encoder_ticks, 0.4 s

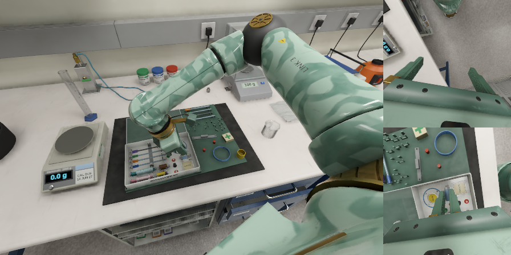R joints 109 25 -120 106 126 -103 36, 427 -185 66, -11 -37 -92, -96 29 0, 11. L joints 147 86 -120 128 -122 128 -148, 342 382 237, 0 -1 -100, -57 82 0, 110. Torso joints 298. Base. Camera 149 -42 508, 57 -37 -73, -54 -84 0
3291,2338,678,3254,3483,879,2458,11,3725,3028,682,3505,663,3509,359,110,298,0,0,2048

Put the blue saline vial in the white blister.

3267,2382,718,3279,3420,934,2428,8,3725,3028,682,3505,662,3509,359,110,298,0,0,2048
